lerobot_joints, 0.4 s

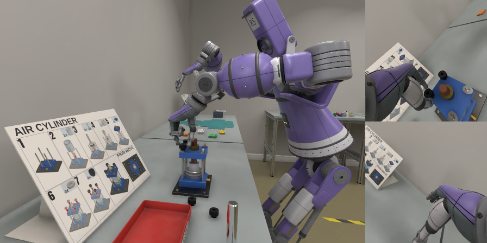R joints 124 37 -70 114 -110 101 -108, 496 -80 338, 0 0 -100, 100 0 0, 96, tips 15 -12 123, 21 106 124, 4 106 125, -13 107 122. L joints 136 73 -118 102 100 -44 -10, 520 313 166, 0 0 -100, -83 55 1, 16, tips 15 -25 124, 15 -69 126, 6 -44 73, -10 -40 66. Torso joints 436. Base. Camera 505 1025 350, 2 -99 -16, -100 -2 0
{"right_j1.pos": 123.8, "right_j2.pos": 36.8, "right_j3.pos": -70.0, "right_j4.pos": 114.3, "right_j5.pos": -110.1, "right_j6.pos": 100.7, "right_j7.pos": -108.4, "right_grip.pos": 100, "right_thumb_x.pos": 14.9, "right_thumb_y.pos": -12.0, "right_thumb_z.pos": 123.1, "right_index_x.pos": 21.1, "right_index_y.pos": 105.6, "right_index_z.pos": 124.2, "right_middle_x.pos": 3.9, "right_middle_y.pos": 106.3, "right_middle_z.pos": 125.3, "right_ring_x.pos": -12.6, "right_ring_y.pos": 106.7, "right_ring_z.pos": 121.6, "left_j1.pos": 136.3, "left_j2.pos": 73.4, "left_j3.pos": -118.5, "left_j4.pos": 102.0, "left_j5.pos": 99.7, "left_j6.pos": -44.2, "left_j7.pos": -9.5, "left_grip.pos": 17, "left_thumb_x.pos": 15.4, "left_thumb_y.pos": -25.2, "left_thumb_z.pos": 124.2, "left_index_x.pos": 15.2, "left_index_y.pos": -69.0, "left_index_z.pos": 125.7, "left_middle_x.pos": 6.3, "left_middle_y.pos": -43.7, "left_middle_z.pos": 73.4, "left_ring_x.pos": -9.7, "left_ring_y.pos": -40.0, "left_ring_z.pos": 65.7, "t1.pos": 435.8, "forward.pos": 0.0, "left.pos": 0.0, "turn_left.pos": 0.0}

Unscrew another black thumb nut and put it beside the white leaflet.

{"right_j1.pos": 124.2, "right_j2.pos": 36.8, "right_j3.pos": -70.1, "right_j4.pos": 114.2, "right_j5.pos": -109.8, "right_j6.pos": 100.6, "right_j7.pos": -108.5, "right_grip.pos": 100, "right_thumb_x.pos": 14.9, "right_thumb_y.pos": -12.0, "right_thumb_z.pos": 123.1, "right_index_x.pos": 21.1, "right_index_y.pos": 105.6, "right_index_z.pos": 124.3, "right_middle_x.pos": 3.9, "right_middle_y.pos": 106.3, "right_middle_z.pos": 125.3, "right_ring_x.pos": -12.6, "right_ring_y.pos": 106.7, "right_ring_z.pos": 121.6, "left_j1.pos": 118.7, "left_j2.pos": 64.3, "left_j3.pos": -97.8, "left_j4.pos": 79.0, "left_j5.pos": 126.2, "left_j6.pos": -69.5, "left_j7.pos": -69.0, "left_grip.pos": 17, "left_thumb_x.pos": 15.3, "left_thumb_y.pos": -25.0, "left_thumb_z.pos": 124.2, "left_index_x.pos": 15.0, "left_index_y.pos": -68.6, "left_index_z.pos": 125.7, "left_middle_x.pos": 6.3, "left_middle_y.pos": -43.7, "left_middle_z.pos": 74.3, "left_ring_x.pos": -9.8, "left_ring_y.pos": -40.4, "left_ring_z.pos": 65.2, "t1.pos": 434.8, "forward.pos": -0.1, "left.pos": 0.1, "turn_left.pos": 0.0}
